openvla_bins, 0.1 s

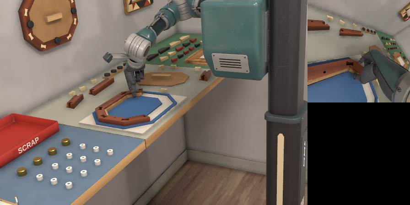R -78 -41 1579, 9 92 38, -26 -35 90, 18, tips 15 24 125, 15 70 125, 6 45 63, -10 42 56, -22 42 51. Base. Camera 577, -9 -92 -38

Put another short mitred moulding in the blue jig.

128 128 128 128 128 128 10 128 128 128 128 128 128 128 128 128 128 128 128 128 128 128 128 128 128
